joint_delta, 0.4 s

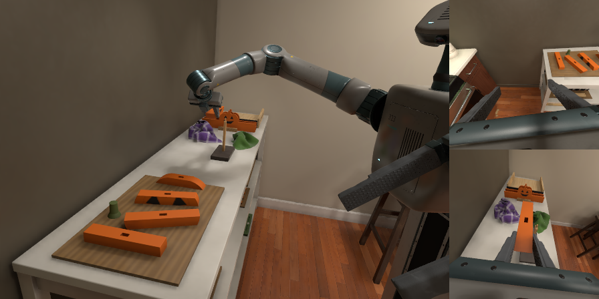R joints 115 38 -127 82 -102 113 137, 636 -524 1077, -21 -77 -60, -97 26 0, 39. L joints 11 74 39 138 83 -94 -145, 471 458 1184, 78 -9 -62, -10 -100 2, 128. Torso joints 678. Base. Camera 649 695 1356, -6 -94 -34, -100 4 6

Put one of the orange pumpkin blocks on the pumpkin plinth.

R520525485560501503530488 L500500501500501500500500 B500500500
